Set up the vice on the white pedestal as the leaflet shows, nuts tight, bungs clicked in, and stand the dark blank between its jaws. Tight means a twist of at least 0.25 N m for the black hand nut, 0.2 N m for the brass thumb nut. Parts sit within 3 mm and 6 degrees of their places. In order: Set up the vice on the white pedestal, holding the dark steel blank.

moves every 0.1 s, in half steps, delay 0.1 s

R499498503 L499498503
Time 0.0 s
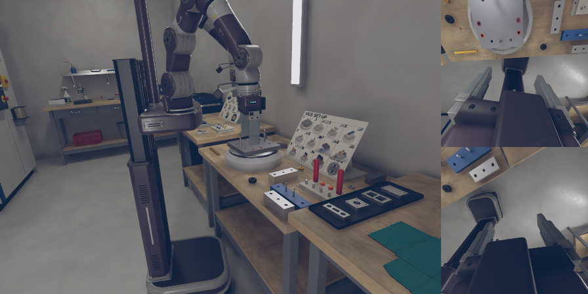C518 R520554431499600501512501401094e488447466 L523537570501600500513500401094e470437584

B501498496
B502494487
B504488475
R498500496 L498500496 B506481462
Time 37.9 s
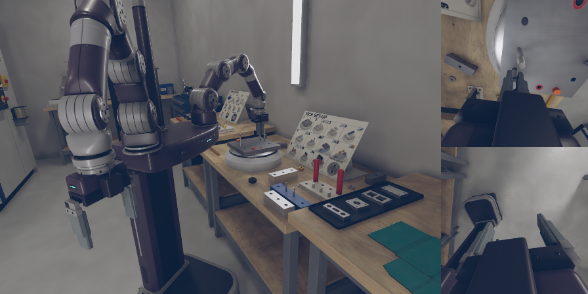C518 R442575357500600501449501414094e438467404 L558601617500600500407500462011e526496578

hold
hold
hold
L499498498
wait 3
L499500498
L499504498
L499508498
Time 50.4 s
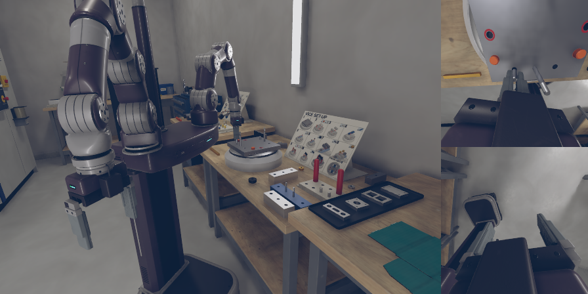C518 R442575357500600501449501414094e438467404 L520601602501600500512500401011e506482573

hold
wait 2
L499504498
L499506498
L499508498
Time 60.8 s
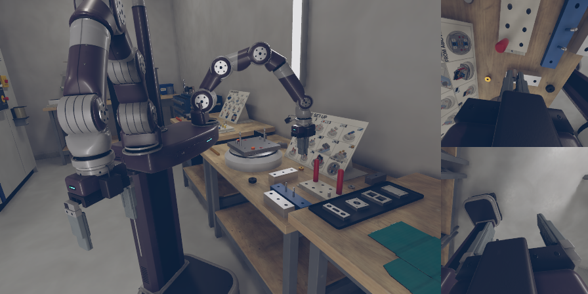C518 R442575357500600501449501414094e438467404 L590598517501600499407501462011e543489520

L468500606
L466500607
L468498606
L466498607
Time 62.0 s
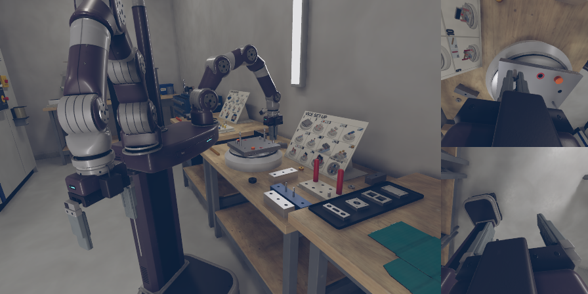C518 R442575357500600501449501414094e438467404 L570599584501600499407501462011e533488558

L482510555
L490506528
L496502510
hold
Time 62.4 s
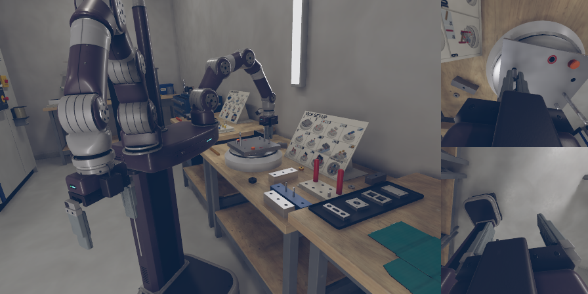C518 R442575357500600501449501414094e438467404 L567601594501600499407501462011e531491566

hold
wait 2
L499498498
hold
hold
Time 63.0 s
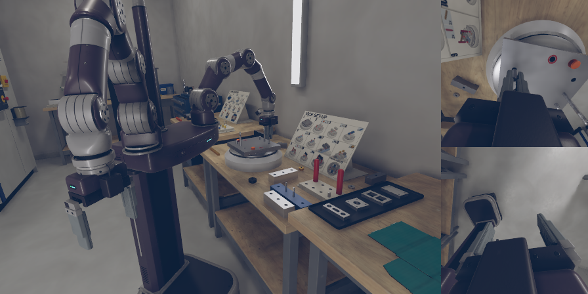C518 R442575357500600501449501414094e438467404 L567601594501600499407501462011e531491566

L497498499
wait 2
L500500500
L500504500503500501500
L500506500
L500508500
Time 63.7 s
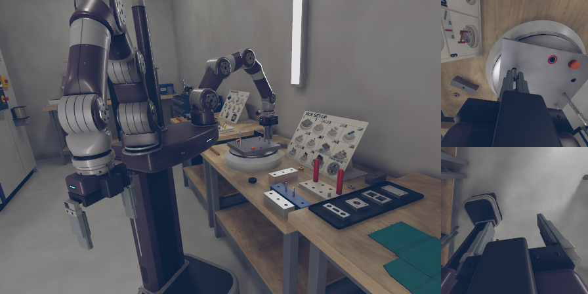C518 R442575357500600501449501414094e438467404 L567602594500600500407500462011e532492566

L498510501
L498510501
L497510499
L497510499
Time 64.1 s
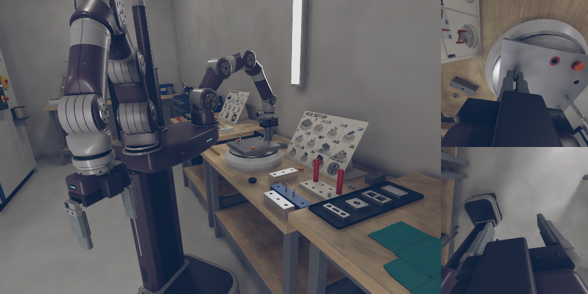C518 R442575357500600501449501414094e438467404 L567604594500600501407501462011e532493566

L497510499
L497508499
L497506499
hold
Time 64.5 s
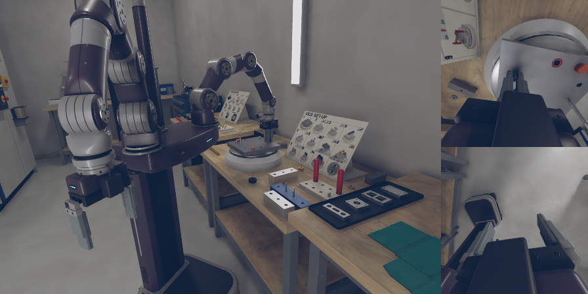C518 R442575357500600501449501414094e438467404 L567606594501600501407501462011e533495566

hold
hold
L500498500500500500500
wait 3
L498498501500500500511
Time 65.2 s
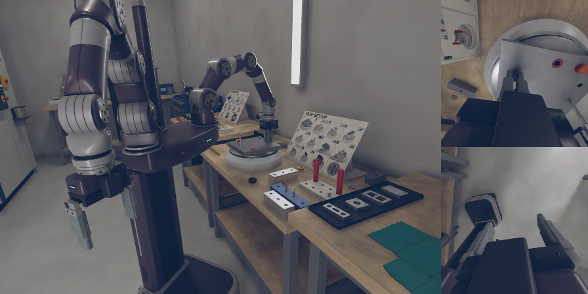C518 R442575357500600501449501414094e438467404 L567606594501600501407501462011e533495567

hold
hold
hold
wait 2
L499476498
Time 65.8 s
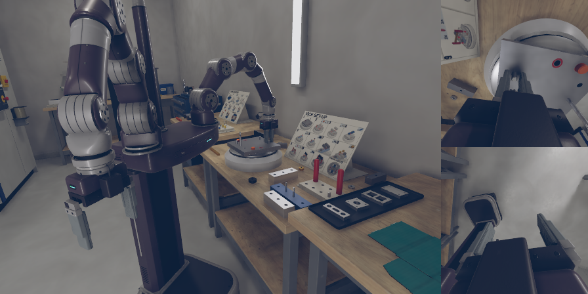C518 R442575357500600501449501414094e438467404 L567606594500600501407501462022e533495567

L498452496
L501436487500504500500
L507436469500508500504
L518458439500514500500
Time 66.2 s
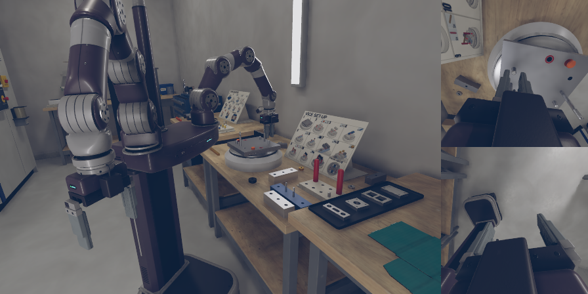C518 R442575357500600501449501414094e438467404 L567596592501600501407501464024e531489564

L526484411498522501500
L531498396498526501500
L532502394498526501500
L530502395500526500500
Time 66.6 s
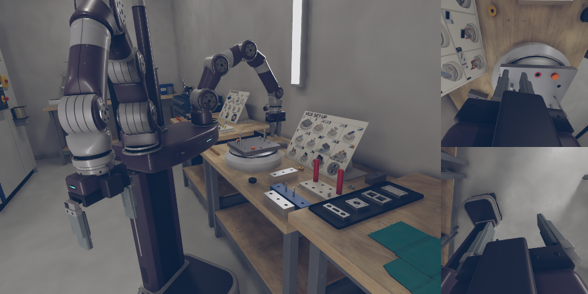C518 R442575357500600501449501414094e438467404 L573593573501600501402501479026e532483553

L530502395500526500500
L530502395498526501500
L530502395498526501500
L532502394497526499500
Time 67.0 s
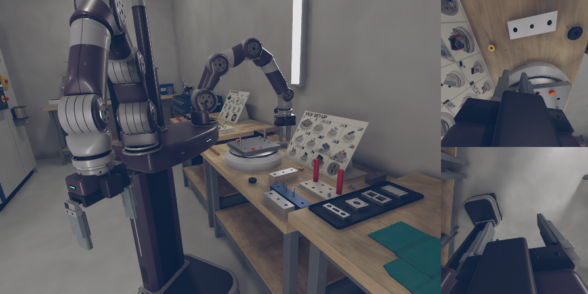C518 R442575357500600501449501414094e438467404 L580593551500600502400500498026e536483541

L532502394497526499500
L532500394497528499500
L532500394498528501500
L532502394498526501500
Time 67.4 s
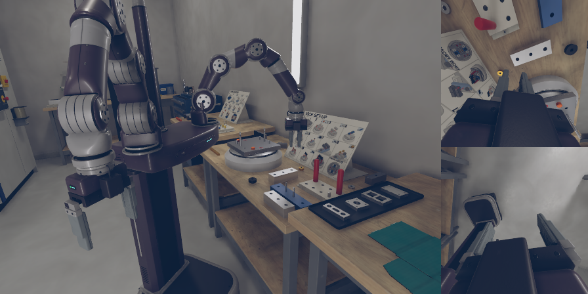C518 R442575357500600501449501414094e438467404 L587594528500600501402500518026e540485528

L531504396497526499500
L531502396497526499500
L532502394497526499500
L532502394497526499500
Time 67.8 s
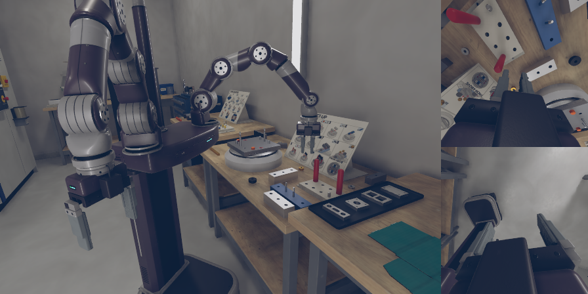C518 R442575357500600501449501414094e438467404 L594594505500600501407500537026e543489516

L531506396497526499500
L530520399498526501500
L529536404498524501500
L526552420499520498500
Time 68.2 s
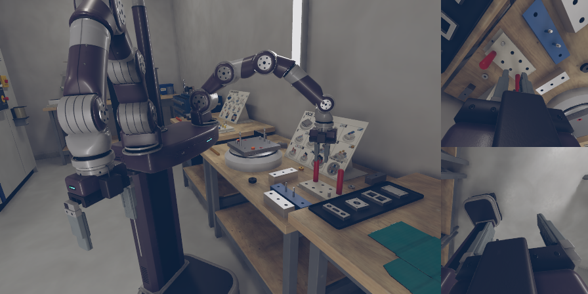C518 R442575357500600501449501414094e438467404 L601597483500600501416499554026e547498503

L519564442499516498500
L510570466497510499500
L505570485
L501564497
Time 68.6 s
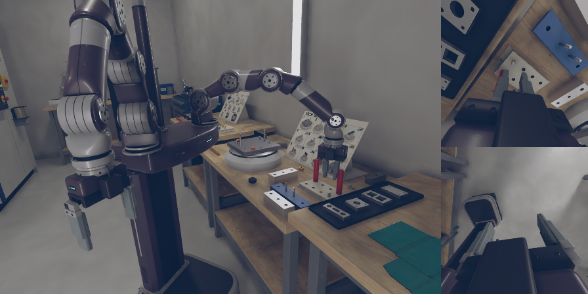C518 R442575357500600501449501414094e438467404 L604611472499600501421499561026e551514495

L499552503
L499530503
hold
hold
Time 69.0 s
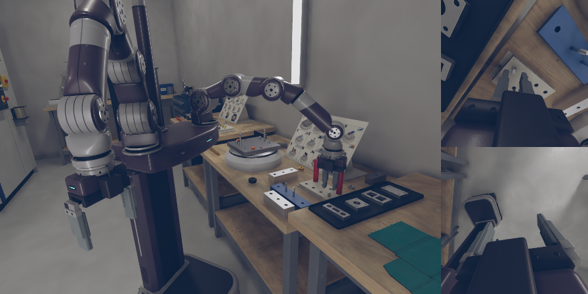C518 R442575357500600501449501414094e438467404 L604620472500600501421500561026e552523494

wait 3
L499500503
hold
L499498503
hold
hold
L501514502499500498500
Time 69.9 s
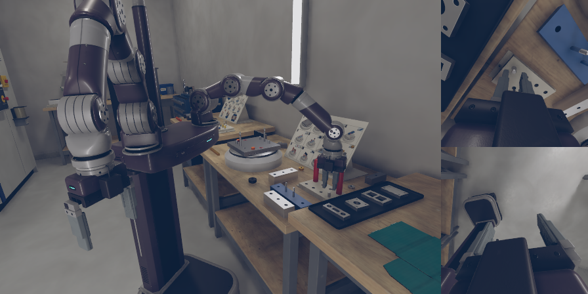C518 R442575357500600501449501414094e438467404 L604620472500600500421500561026e552522494

L501528502
L501532502
L499528503
L499518503
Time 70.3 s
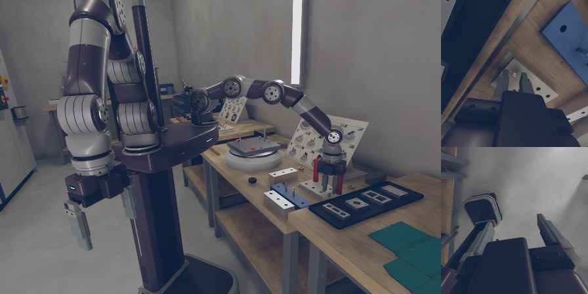C518 R442575357500600501449501414094e438467404 L605625472501600500421500561026e553526494

L499508503
L499504503
hold
hold
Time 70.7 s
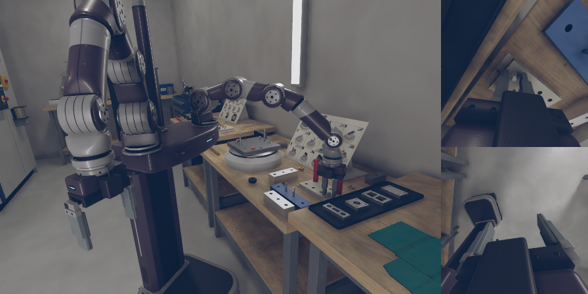C518 R442575357500600501449501414094e438467404 L605628472501600500421501561026e553529494

L500498500500500500474
L498498501
hold
hold
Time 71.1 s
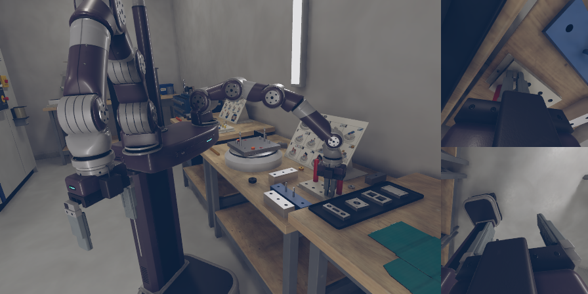C518 R442575357500600501449501414094e438467404 L605628472501600500421500561011e553529494

hold
hold
L499474503
L499448503
L493432509498498501500
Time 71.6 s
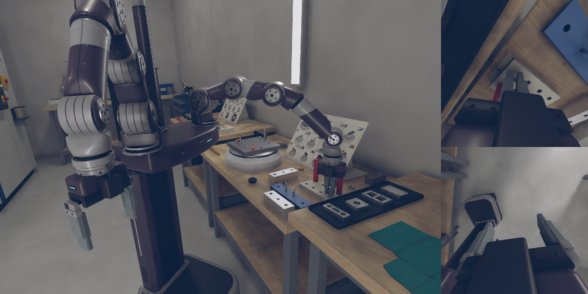C518 R442575357500600501449501414094e438467404 L605624472501600500421501561011e553527494

L484430519498494501500
L467442546500484500500
L450460573501476502500
L439474588501470502500
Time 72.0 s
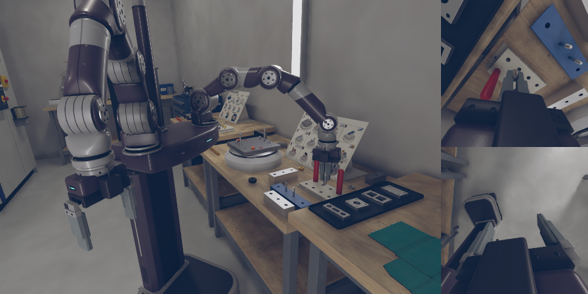C518 R442575357500600501449501414094e438467404 L600612478502600499416502555011e550512497

L436480591501468502500
L436480591501468502500
L436480591502468504500
L435482589502468504500
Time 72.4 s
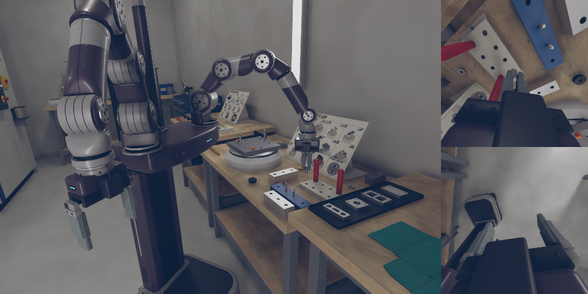C518 R442575357500600501449501414094e438467404 L587607497502600499406502534011e545497508

L435482589501468502500
L436482591503468501500
L436482591503468501500
L435482589501470502500
